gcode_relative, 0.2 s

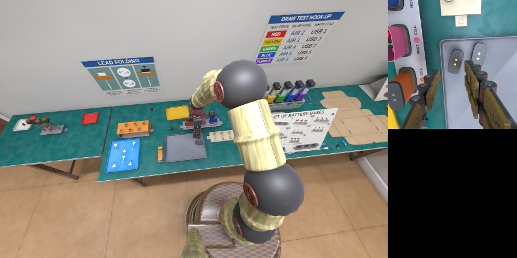R 532 179 97, 1 0 -100, -99 -13 -1, 40. Base. Camera 43 194 930, 51 0 -86, 1 -100 0

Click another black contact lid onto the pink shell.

G91 G1 X-4.2 Y-1.6 Z-21.4
